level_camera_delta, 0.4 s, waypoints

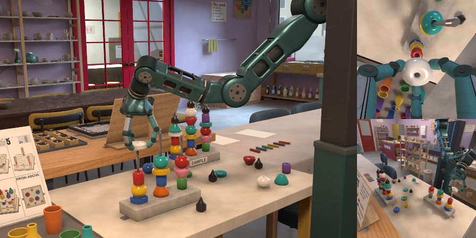R -131 318 1261, 0 100 0, 57 0 -82, 49, tips 0 -31 151, 29 17 151, -29 17 152. Base. Camera 549, 0 19 98, 100 1 0

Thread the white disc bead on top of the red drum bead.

R499518502500500500485t500529486i462480476m539480476 B500500500
